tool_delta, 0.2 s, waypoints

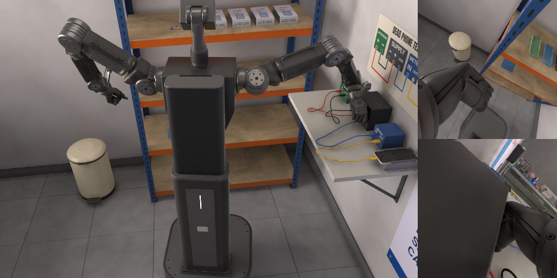R 643 998 1400, 8 100 0, 11 -1 -99, 3, tips 13 29 90, 15 51 92, 6 38 53, -9 36 47, -18 35 43. L -427 914 1539, 80 57 17, 55 -60 -58, 0, tips 18 -37 68, 15 -40 105, 5 -37 63, -8 -33 56, -19 -32 50. Base. Camera 1026, -2 60 80, 100 4 0

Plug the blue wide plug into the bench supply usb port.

R506500499501496497497t506521487i505479485m500500501r500500500l501499501 L500501500500500500500t500500500i500500500m500500500r500500500l500500501 B500500500
